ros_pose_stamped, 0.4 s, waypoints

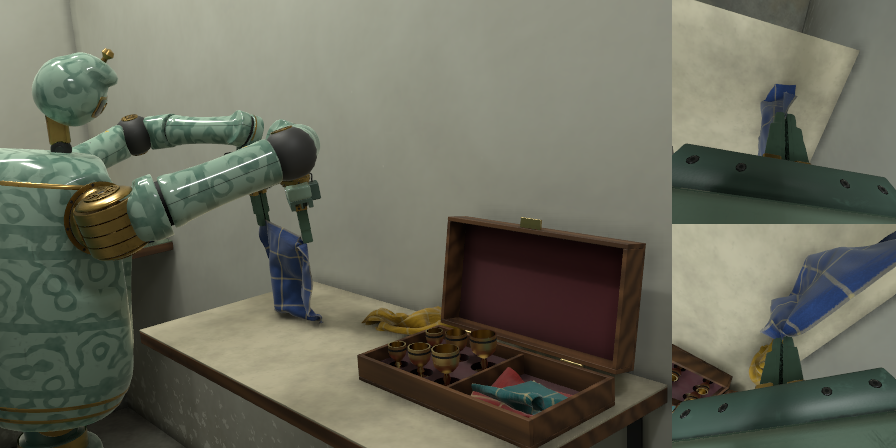R 560 -82 198, 12 -1 -99, 47 88 5, 1. L 556 86 215, 12 0 -99, 99 3 12, 2. Base. Camera -373 -1504 586, 57 80 -21, 80 -59 -8
right_pose: {position: {x: 0.5600, y: -0.0818, z: 0.1983}, orientation: {x: 0.246, y: 0.967, z: 0.008, w: 0.061}}
right_gripper: {position: 0.0014}
left_pose: {position: {x: 0.5559, y: 0.0865, z: 0.2150}, orientation: {x: 0.697, y: 0.715, z: 0.041, w: 0.041}}
left_gripper: {position: 0.0016}
base: {forward: 0.0000, left: 0.0000, turn_left: 0.000}

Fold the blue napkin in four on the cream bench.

right_pose: {position: {x: 0.5352, y: -0.0819, z: 0.1769}, orientation: {x: 0.244, y: 0.968, z: 0.007, w: 0.052}}
right_gripper: {position: 0.0000}
left_pose: {position: {x: 0.5313, y: 0.0864, z: 0.1941}, orientation: {x: 0.700, y: 0.713, z: 0.034, w: 0.034}}
left_gripper: {position: 0.0000}
